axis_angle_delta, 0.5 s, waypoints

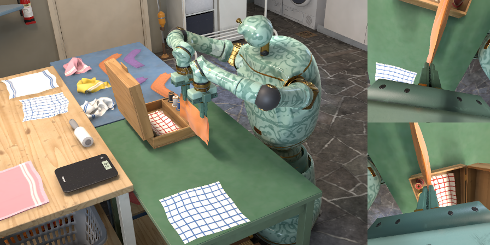R 497 -68 1013, 1 0 -100, 100 -1 1, 2. L 503 98 1013, -1 0 -100, -100 0 1, 2. Base. Camera 1260 1517 1966, -36 -77 -52, -89 45 -5

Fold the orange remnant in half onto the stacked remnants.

right position: 0.0 -0.1 0.0; rotation: 0.61 0.60 -0.52 0.1; gripper: 0.5
left position: 0.0 -0.1 0.0; rotation: 0.98 -0.18 0.03 0.1; gripper: 0.5
base: -0.2 -13.7 -0.1
